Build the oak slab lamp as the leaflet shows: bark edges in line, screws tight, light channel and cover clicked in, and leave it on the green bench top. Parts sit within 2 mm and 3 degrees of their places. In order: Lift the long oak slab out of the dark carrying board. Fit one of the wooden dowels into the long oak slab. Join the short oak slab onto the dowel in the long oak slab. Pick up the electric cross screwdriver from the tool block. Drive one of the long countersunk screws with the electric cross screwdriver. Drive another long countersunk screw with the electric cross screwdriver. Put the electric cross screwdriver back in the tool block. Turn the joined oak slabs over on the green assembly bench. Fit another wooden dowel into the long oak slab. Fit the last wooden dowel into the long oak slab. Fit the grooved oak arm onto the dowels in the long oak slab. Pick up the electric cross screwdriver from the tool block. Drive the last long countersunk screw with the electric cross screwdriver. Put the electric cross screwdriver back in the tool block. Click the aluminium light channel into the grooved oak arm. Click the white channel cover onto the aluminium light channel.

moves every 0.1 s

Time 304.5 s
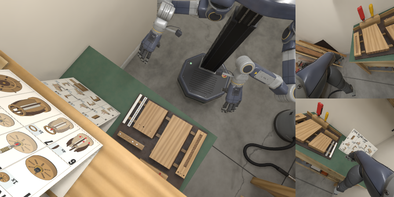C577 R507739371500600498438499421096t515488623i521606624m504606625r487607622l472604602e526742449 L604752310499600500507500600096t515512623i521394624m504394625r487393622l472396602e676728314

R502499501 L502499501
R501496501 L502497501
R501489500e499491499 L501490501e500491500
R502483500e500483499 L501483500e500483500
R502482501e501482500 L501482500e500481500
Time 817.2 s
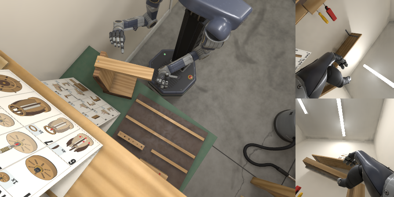C577 R466731375513500401500400500054t515512624i521582626m504581626r487582622l472584609e503800468 L526747338501400498524498597031t515476625i524430626m506430625r490459566l479461559e594798406

done
